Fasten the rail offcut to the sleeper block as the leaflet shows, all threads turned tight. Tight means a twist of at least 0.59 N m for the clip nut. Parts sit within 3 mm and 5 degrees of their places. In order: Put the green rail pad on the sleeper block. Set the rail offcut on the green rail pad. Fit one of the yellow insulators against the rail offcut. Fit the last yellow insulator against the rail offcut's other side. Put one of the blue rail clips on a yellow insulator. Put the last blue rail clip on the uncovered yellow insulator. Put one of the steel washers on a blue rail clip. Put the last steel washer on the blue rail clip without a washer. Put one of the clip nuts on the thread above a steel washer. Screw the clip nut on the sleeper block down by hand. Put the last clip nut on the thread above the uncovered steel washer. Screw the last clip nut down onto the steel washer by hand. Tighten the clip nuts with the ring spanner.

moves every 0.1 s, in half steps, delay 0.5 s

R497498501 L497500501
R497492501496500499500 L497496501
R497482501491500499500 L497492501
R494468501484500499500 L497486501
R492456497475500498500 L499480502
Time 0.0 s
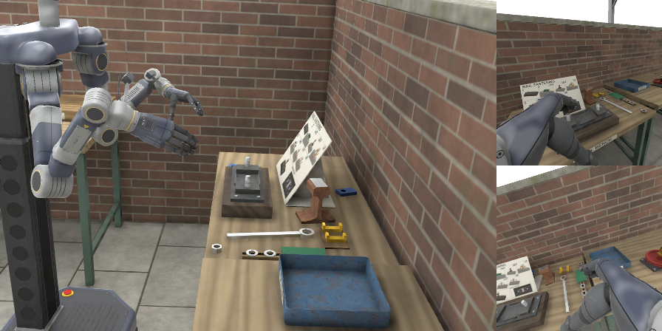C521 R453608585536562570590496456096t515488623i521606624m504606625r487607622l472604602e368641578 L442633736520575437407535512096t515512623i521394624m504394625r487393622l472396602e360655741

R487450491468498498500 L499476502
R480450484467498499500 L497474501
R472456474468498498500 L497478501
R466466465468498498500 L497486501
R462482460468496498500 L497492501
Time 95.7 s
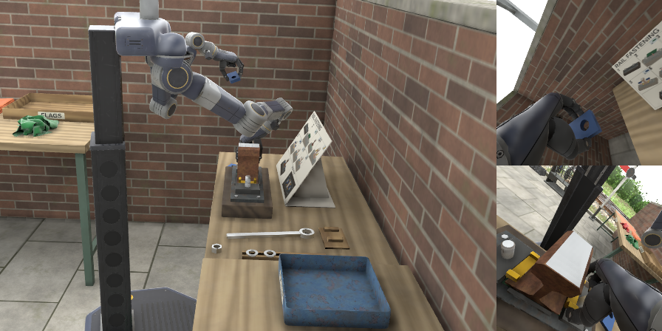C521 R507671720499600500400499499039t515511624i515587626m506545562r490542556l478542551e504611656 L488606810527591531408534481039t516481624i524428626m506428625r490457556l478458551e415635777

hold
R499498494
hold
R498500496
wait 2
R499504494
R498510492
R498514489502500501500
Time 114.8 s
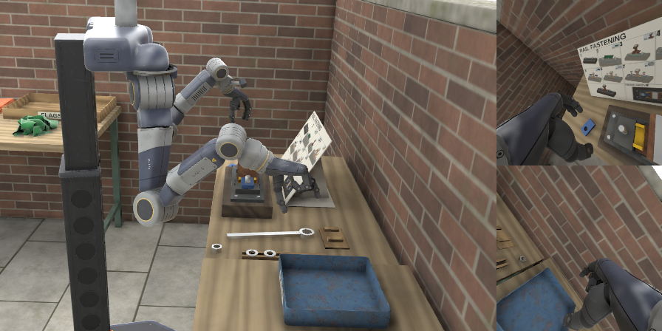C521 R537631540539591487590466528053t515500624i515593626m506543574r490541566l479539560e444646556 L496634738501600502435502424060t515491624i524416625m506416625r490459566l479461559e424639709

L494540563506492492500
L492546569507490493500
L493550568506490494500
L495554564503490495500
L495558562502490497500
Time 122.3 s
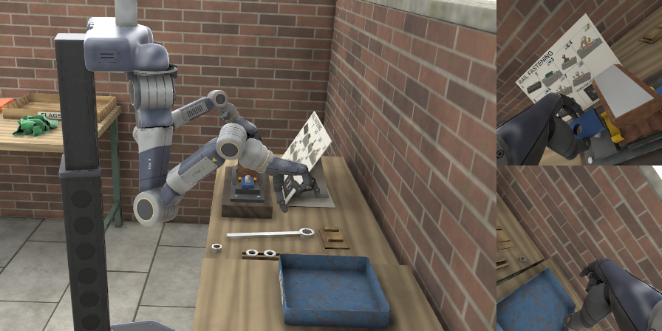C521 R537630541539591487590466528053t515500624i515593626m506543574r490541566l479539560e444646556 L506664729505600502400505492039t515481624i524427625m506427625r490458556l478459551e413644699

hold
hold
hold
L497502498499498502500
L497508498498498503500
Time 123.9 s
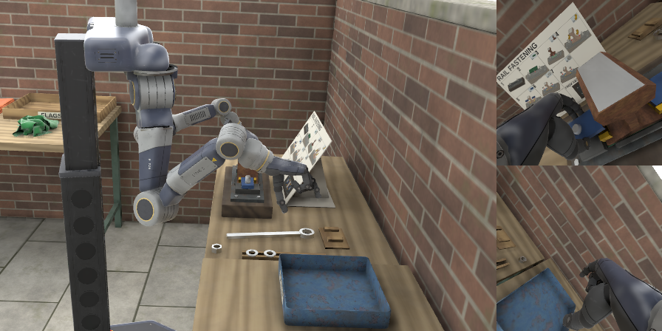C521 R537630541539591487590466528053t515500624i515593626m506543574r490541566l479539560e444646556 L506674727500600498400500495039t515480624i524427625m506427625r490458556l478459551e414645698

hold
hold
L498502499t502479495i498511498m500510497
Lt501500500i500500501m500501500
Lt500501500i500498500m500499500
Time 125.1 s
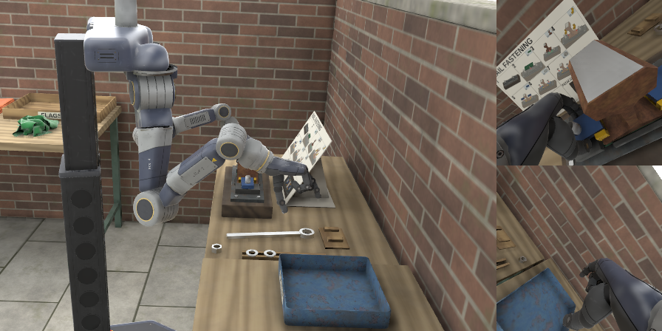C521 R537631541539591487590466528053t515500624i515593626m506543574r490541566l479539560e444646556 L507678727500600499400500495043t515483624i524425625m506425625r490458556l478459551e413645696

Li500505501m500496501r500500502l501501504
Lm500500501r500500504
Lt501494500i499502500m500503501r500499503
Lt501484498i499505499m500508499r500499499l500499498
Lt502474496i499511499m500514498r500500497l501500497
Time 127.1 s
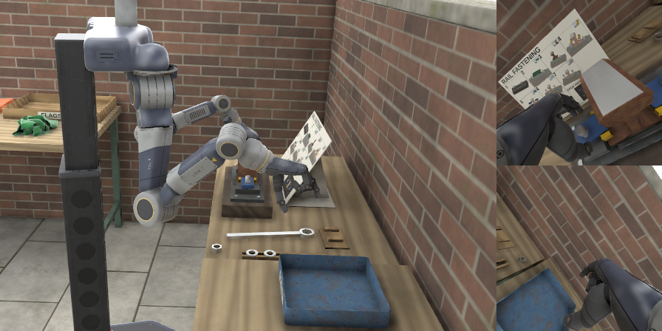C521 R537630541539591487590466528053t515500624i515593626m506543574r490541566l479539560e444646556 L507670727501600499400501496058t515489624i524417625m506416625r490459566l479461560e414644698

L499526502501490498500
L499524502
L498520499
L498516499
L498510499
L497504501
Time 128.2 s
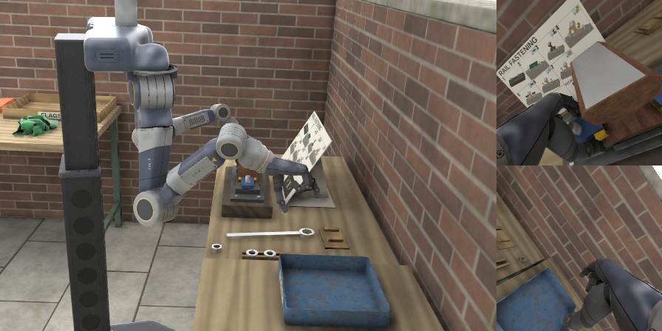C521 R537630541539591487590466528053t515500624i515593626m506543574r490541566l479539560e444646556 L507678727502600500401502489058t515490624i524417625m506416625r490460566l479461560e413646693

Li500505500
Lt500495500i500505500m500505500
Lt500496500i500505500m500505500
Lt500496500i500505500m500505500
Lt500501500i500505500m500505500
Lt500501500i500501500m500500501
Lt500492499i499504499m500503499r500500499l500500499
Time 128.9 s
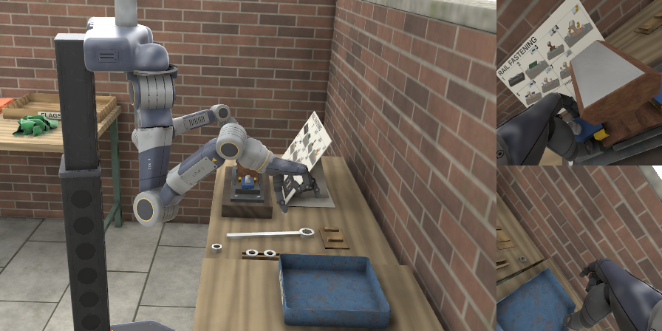C521 R537630541539591487590466528053t515500624i515593626m506543574r490541566l479539560e444646556 L507678727502600500401502489050t515485624i524421625m506420625r490460566l479461560e413646693

Lt501482497i499506499m500506498r500500497l500500497
Lt502478496i499509498m500509497l501500497
Lt502480496r500500497
Lt502479496i499511498m499510497r500500497l501499498
Ll501500498
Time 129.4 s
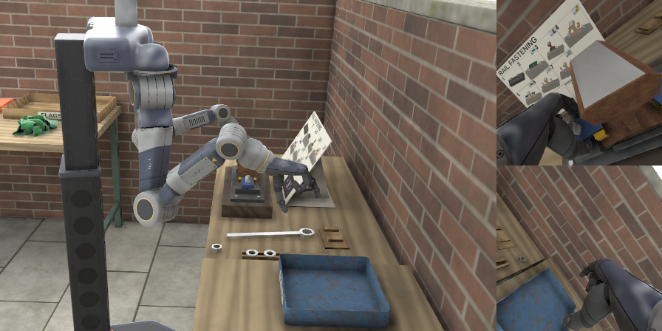C521 R537630541539591487590466528053t515500624i515593626m506543574r490541566l479539560e444646556 L507678727502600500401502489044t515484624i524426626m506426625r490460566l479461560e413646693

Lr500500497l500500498
Ll500500498
Lr500499497l500500498
L497498501500502500500
L497498501500506500500r500499498l500499498
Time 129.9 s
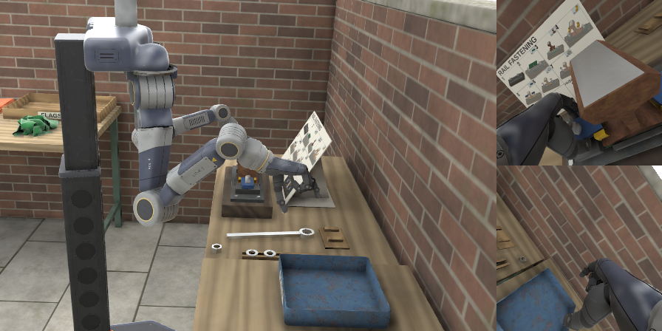C521 R537630541539591487590466528053t515500624i515593626m506543574r490541566l479539560e444646556 L507678727502600500401502489040t515481624i524427625m506426625r490460562l479460556e413646693

L497498501500508500500
L497498501500510500500
L497498501500512500500t501480496r500499499l500499499
L497498501501510498500
hold
L497498501500502500500m500509498r499499499
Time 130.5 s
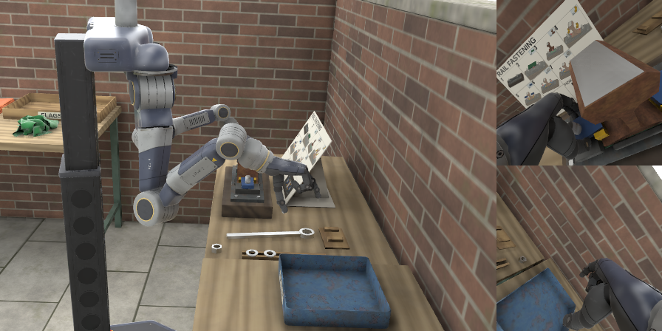C521 R537630541539591487590466528053t515500624i515593626m506543574r490541566l479539560e444646556 L507678727502600500400502492040t515481624i524426625m506426625r490459558l478460553e413646694

hold
hold
L497498501500502500500
hold
L497500501500504500500
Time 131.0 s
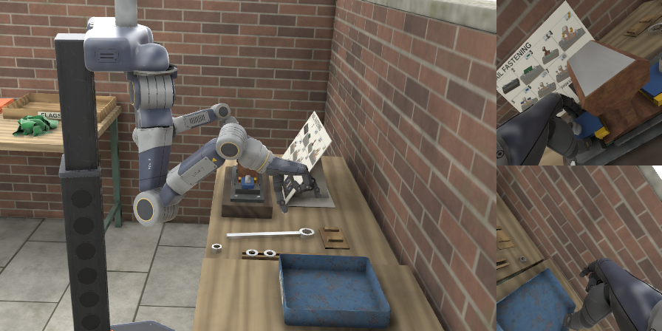C521 R537630541539591487590466528053t515500624i515593626m506543574r490541566l479539560e444646556 L507678727502600500400502500040t516481624i524426625m506426625r490458557l478458551e413645695

L497498501500506500500
hold
L498500499500502500500t500480495r500499500
hold
hold
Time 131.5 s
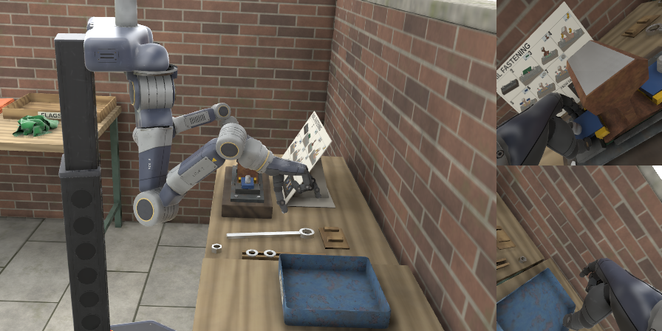C521 R537630541539591487590466528053t515500624i515593626m506543574r490541566l479539560e444646556 L507678727501600500400501501040t516481624i524426625m506426625r489458556l478458551e413645696

hold
hold
L499498502500498500500
L499498502500496500500
L500498500501494498500
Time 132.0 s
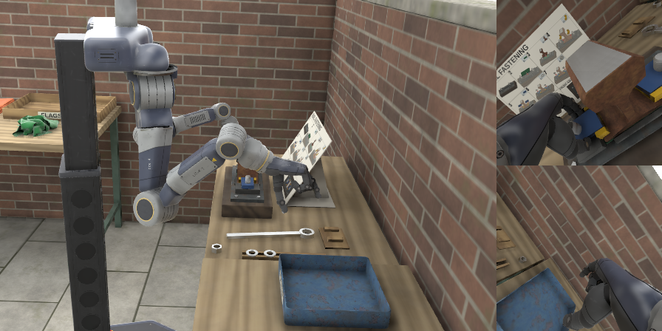C521 R537630541539591487590466528053t515500624i515593626m506543574r490541566l479539560e444646556 L506678727501600500400501504040t515481624i524426625m506426625r490457556l478458551e413645697

L500498500501494498500
L499498502500496500500
hold
hold
Lt500490498i500505499m500505499
Lt499500500i500501500m500501500
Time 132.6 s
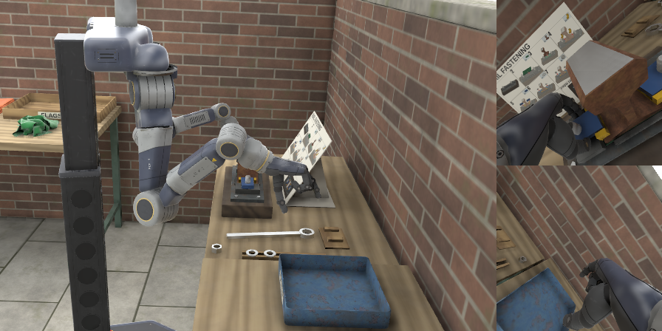C521 R537630541539591487590466528053t515500624i515593626m506543574r490541566l479539560e444646556 L507678727502600500400502500040t515481624i524426625m506426625r490457556l478458551e413645695

Lt500501500i500498500m500499500
Lt500502500i500497500m500497500
Lt500503500i500496500m500496500
Lt500507500i500493500m500492500r500501502l500501501
Lt500509500i500491500m500490500r500500504l500500503
Lr500501503l500501503
Lr501503504l501502506
Lt500501500r500502504
Lr500502504l500500503
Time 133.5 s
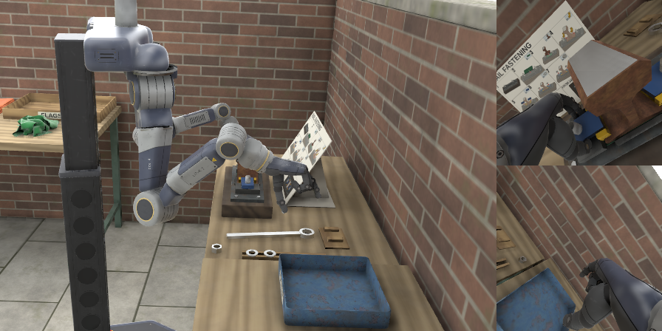C521 R537630541539591487590466528053t515500624i515593626m506543574r490541566l479539560e444646556 L507678727502600500400502500048t515485624i524422625m506422626r490457556l478458551e413645696

L498500499r500500502l501500502
Lr500500502
hold
Lr500500502
L498494499
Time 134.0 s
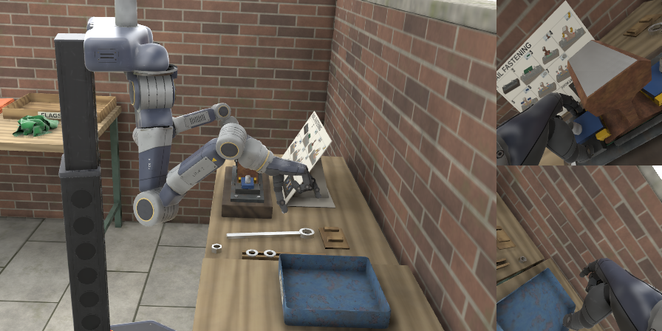C521 R537630541539591487590466528053t515500624i515593626m506543574r490541566l479539560e444646556 L507678727502600500400502500064t515493624i524414625m506413626r490460563l478461558e413645696

L498486499
L497470501
L498452499499500497500
L498456499499502497500
L498478499
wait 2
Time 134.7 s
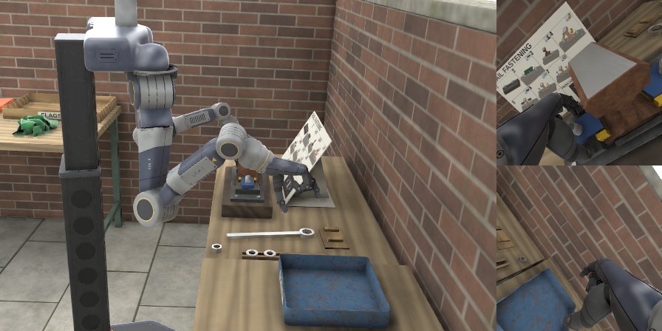C521 R537630541539591487590466528053t515500624i515593626m506543574r490541566l479539560e444646556 L507677727502600500400502500064t515493624i524414625m506413626r490460566l479461559e413645696

hold
hold
Li499498500m500501499
Lt500504501i497493501m499512496
Lt500511500i495487500m498534479
Lt501516499i494485499m499539462
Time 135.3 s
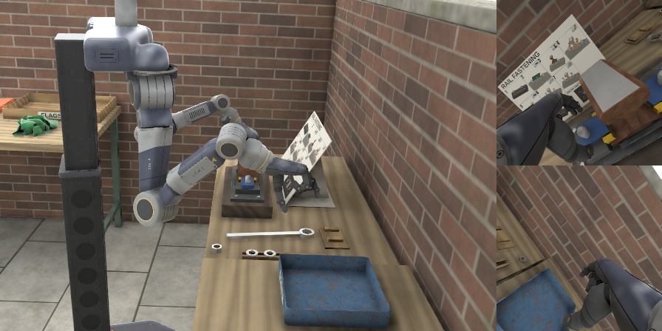C521 R537630541539591487590466528053t515500624i515593626m506543574r490541566l479539560e444646556 L507669727503600500400503501064t515493624i524414625m506413626r490460566l479461559e414644698

Lt500515498i494488497m501527460
Li496494498
Lm501503490
Lm501501494
Lm500499495
L497488498502502497500t500492502i500509501
L496466495506508492500t500488502i500512501
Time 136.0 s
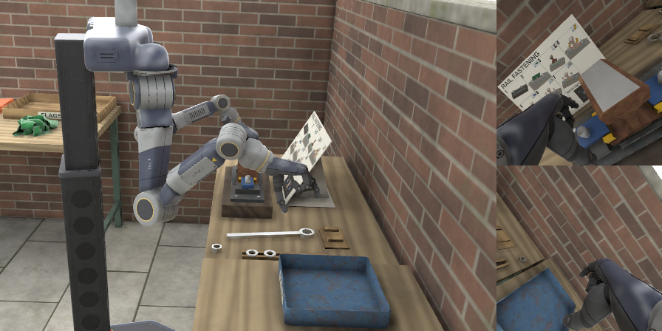C521 R537630541539591487590466528053t515500624i515593626m506543574r490541566l479539560e444646556 L507669727503600500400503501070t515511623i516397625m505456584r490460566l479461559e414644698

L496438485509514487500t500487501i500510500
L496410471512522479500t500489500e492498504
L495400453514526476500t500490500i500507499e492498504
L495402439515526478500t500489500i500511500
L496412423512528479500t500497500i500503500
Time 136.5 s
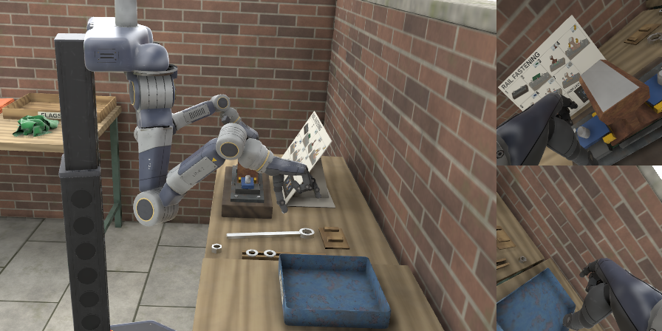C521 R537630541539591487590466528053t515500624i515593626m506543574r490541566l479539560e444646556 L507668727504600501400504501068t515511623i515400625m506456574r490460566l479461559e414645698

L498424410509528480500t501484499i501515499m500500498r500499498l500500499
L498440400506528484500t500498500i500503500m501500500r500499500l500500501
L499450393503528488500t500498500
L500460389501528491500m500500501r500500501l500500501
L499470386499528494500e521492519
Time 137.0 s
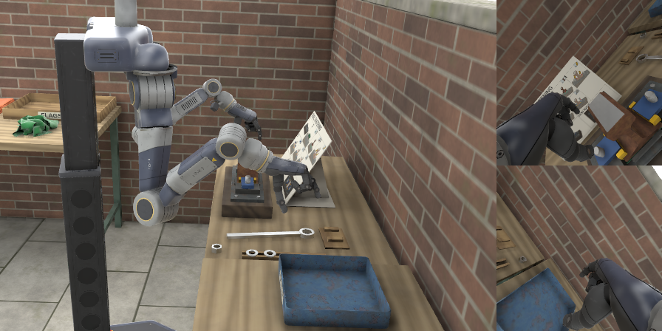C521 R537630541539591487590466528053t515500624i515593626m506543574r490541566l479539560e444646556 L507645717523597510405520522041t515492625i515416626m506456574r490460566l479461559e412645698

L499480386497530498500
L501490385496530499500
L502498383496528499500
L502506383496528499500
L502516386496528499500
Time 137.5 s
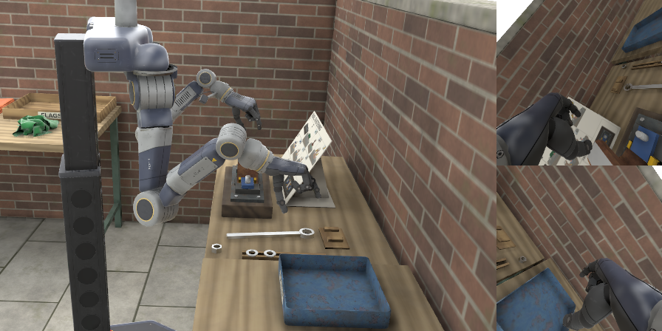C521 R537630541539591487590466528053t515500624i515593626m506543574r490541566l479539560e444646556 L508629689539592507418531548032t515486625i515421626m507456574r490460566l479461560e415645697

L501524387497528498500
L500532389498528499500e529494496
L501540392498528499500e531494497
L503550396499528497500
L502558400502528497500
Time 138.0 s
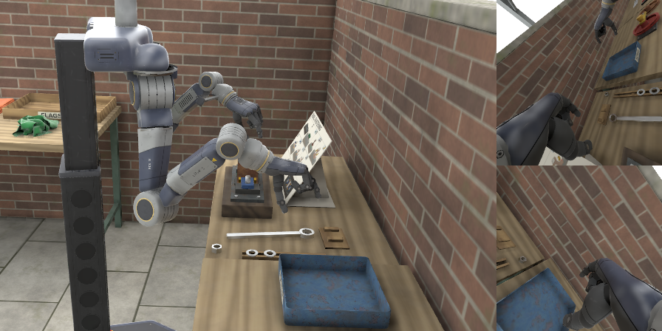C521 R537630541539591487590466528053t515500624i515593626m506543574r490541566l479539560e444646556 L508627656539592493435533568032t515486625i515421626m506456574r490460566l479461560e424643701

L502568405505526496500
L502578412509526497500
L500586421516526498500
L501594431518524498500
L500602442521524495500
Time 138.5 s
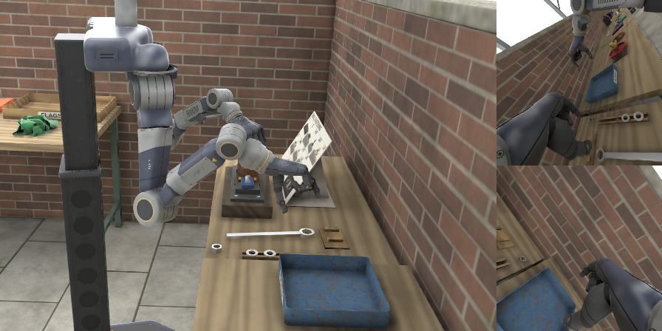C521 R537631541539591487590466528053t515500624i515593626m506543574r490541566l479539560e444646556 L509637624536591482455534583032t515486625i515421626m506456574r490460566l479461560e433641699

L500608454523522494500
L500608468526520493500e542482473
L501602481524520492500
L501580491519516493500
L498548499512508496500
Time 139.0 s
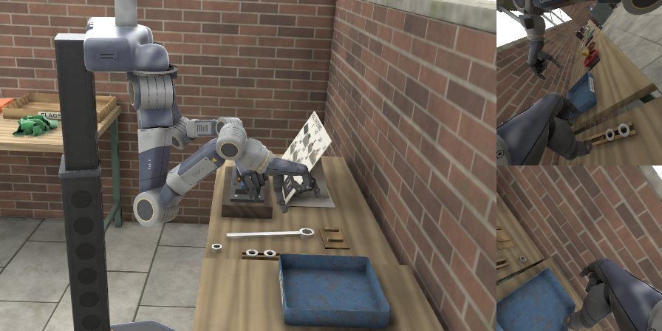C521 R537631541539591487590466528053t515500624i515593626m506543574r490541566l479539560e444646556 L510659600533593484478524595032t515486625i515421626m506456574r490460566l479461560e445638694

L497522501507504497500
L497508501
L499502502
hold
hold
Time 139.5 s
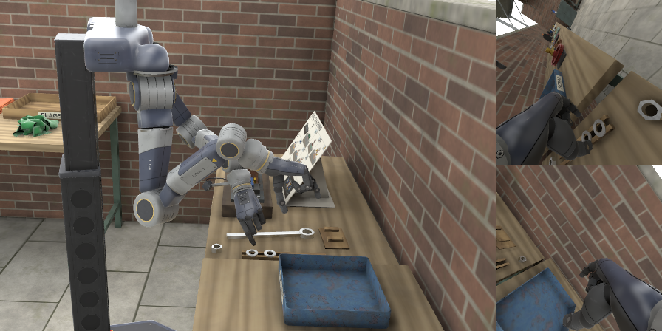C521 R537631541539591487590466528053t515500624i515593626m506543574r490541566l479539560e444646556 L510688592537593500498501600032t515486625i515421626m506456574r490460566l479461560e456634685

hold
hold
hold
hold
hold
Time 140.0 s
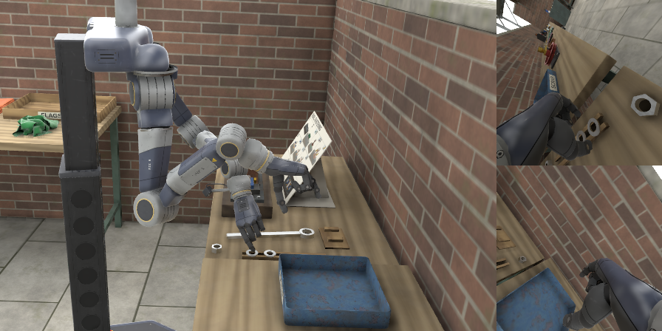C521 R537631541539591487590466528053t515500624i515593626m506543574r490541566l479539560e444646556 L510690592537593501499499600032t515486625i515421626m506456574r490460566l479461560e456634685

L496498502
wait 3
L498510503
L498524503
L496530502497502501500
L494530501
L496524502
L497514501
hold
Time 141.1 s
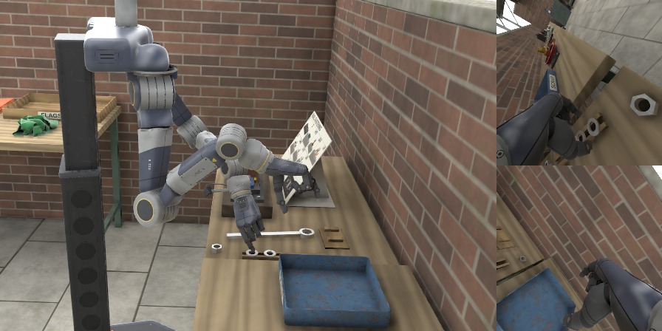C521 R537631541539591487590466528053t515500624i515593626m506543574r490541566l479539560e444646556 L510691592537593501499499600032t515486625i515421626m506456574r490460566l479461560e455634685

L499500502
hold
hold
Lt500494500i500504500
Li500505500
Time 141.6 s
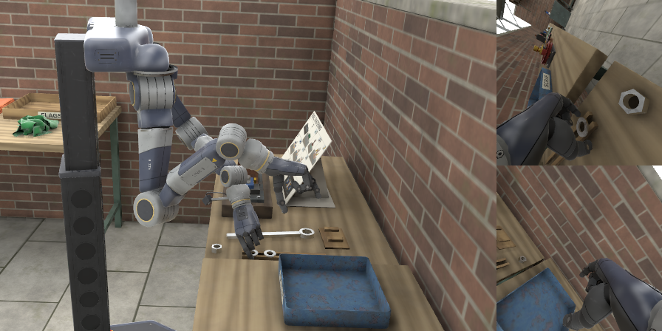C521 R537631541539591487590466528053t515500624i515593626m506543574r490541566l479539560e444646556 L510698592537593500500500600032t515486625i515421626m506456574r490460566l479461560e454635684

Lt500494500i500505500
Lt500495500i500506500
Lt500495500i500506500
Lt500495500i500506500
Lt500498499i500503499
Lt500496499i500505499m500500498r500500498l500500498
Lm500500497r500500497
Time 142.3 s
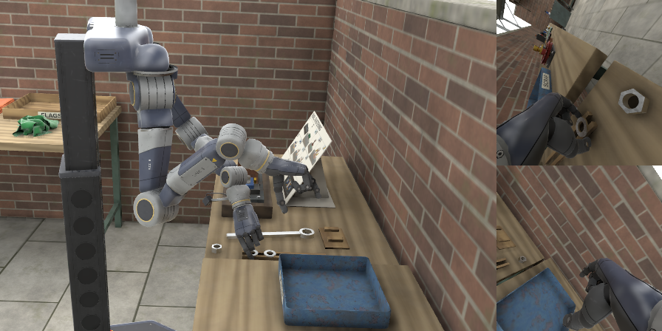C521 R537631541539591487590466528053t515500624i515593626m506543574r490541566l479539560e444646556 L510698592537593500500500600024t515480625i515426626m506456574r490460566l479461560e454635684

Lt500493499i500506499m500500497r500500497l501500497
Lm500500497r500500497
Lm500500497l500499498
hold
hold
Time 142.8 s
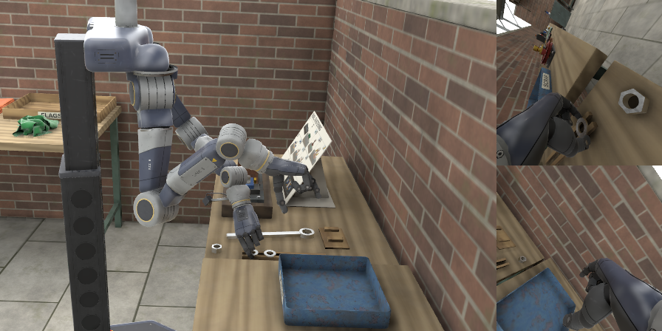C521 R537631541539591487590466528053t515500624i515593626m506543574r490541566l479539560e444646556 L510698592537593500500500600020t515478625i515429626m506456573r490460565l478461559e454635684

L497492501
L497482501i501506499r500499499l500500499
L498466503
L498448503497498501500
L498424506492498502500
L498406511489498502500e504490527
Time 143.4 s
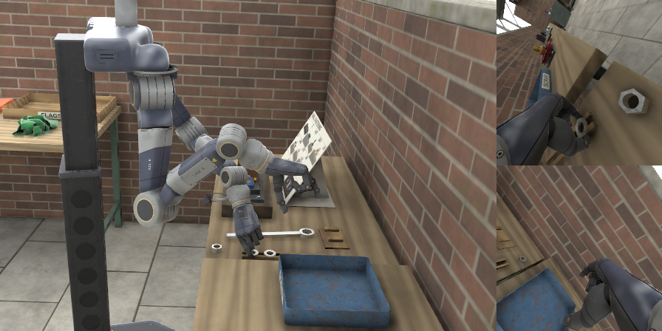C521 R537631541539591487590466528053t515500624i515593626m506543574r490541566l479539560e444646556 L510698592537593500500500600019t515477625i515429626m506456568r490460562l478460556e454635684

L497400515488498504500
L498398518485496504500
L499398523483496503500
L499398531484496502500
L497402537487496501500
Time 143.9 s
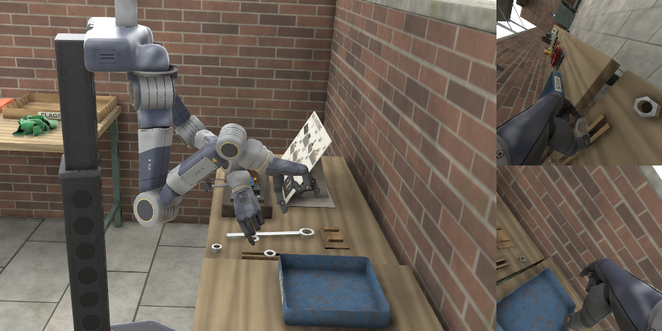C521 R537631541539591487590466528053t515500624i515593626m506543574r490541566l479539560e444646556 L510684593537593496499505600019t515477625i515429626m506456568r490459561l478460555e454635687

L497404544489494502500e502488533
L497408551490494501500e503486536
L496410555491494499500
L497416561493494500500
L496420567496494499500
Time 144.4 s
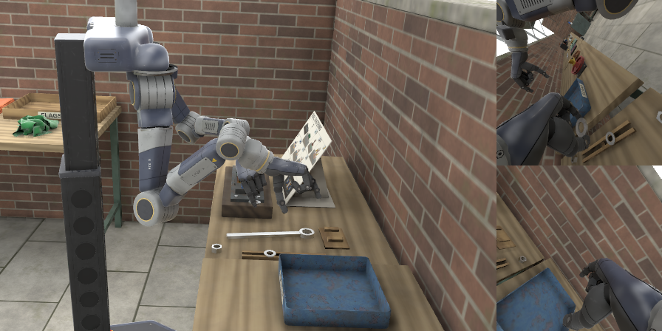C521 R537631541539591487590466528053t515500624i515593626m506543574r490541566l479539560e444646556 L509653600535592483495520598019t515477625i515429626m506456568r490459561l478460555e453633696

L497426573501494498500
L496434577504492501500
L496440584506492499500
L496446589506492499500e492470548
L495454593507492500500
